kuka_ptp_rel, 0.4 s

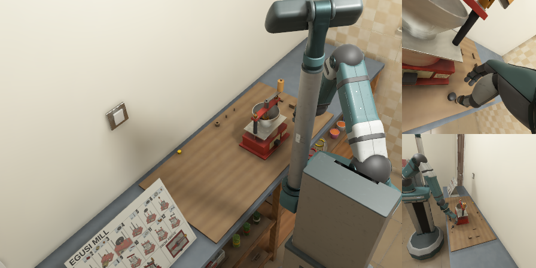R joints -50 46 115 -18 0, 392 419 98, 0 0 -100, 64 77 0, 38, tips 15 20 124, 24 73 125, 7 73 125. Torso joints 739. Base. Camera -793 -190 1378, 48 51 -71, 67 -74 -8

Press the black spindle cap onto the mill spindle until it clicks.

PTP_REL {A1 0.01, A2 1.05, A3 -0.10, A4 -0.93, A5 -0.01}
GRIP(38.2)
